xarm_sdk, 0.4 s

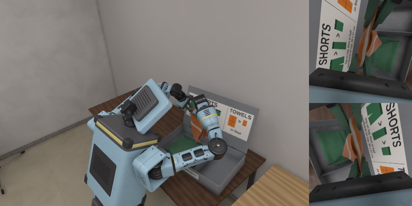R 587 -133 389, 44 26 -86, 89 -1 45, 9. L 593 -37 388, 43 -26 -86, -89 0 -45, 15. Base. Camera -390 -868 1267, 53 67 -53, 74 -66 -9
right.set_servo_cartesian([587.4, -132.9, 388.7, 152.3, -13.5, 96.3])
right.set_gripper_position(66)
left.set_servo_cartesian([592.6, -37.0, 388.0, -152.5, -13.4, -96.8])
left.set_gripper_position(118)
base.move(0.0, 0.0, 0.0)

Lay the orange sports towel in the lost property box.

right.set_servo_cartesian([587.2, -132.7, 388.2, 152.2, -13.2, 96.2])
right.set_gripper_position(32)
left.set_servo_cartesian([592.5, -35.4, 387.7, -152.4, -13.3, -96.6])
left.set_gripper_position(69)
base.move(-3.4, -40.4, -0.1)
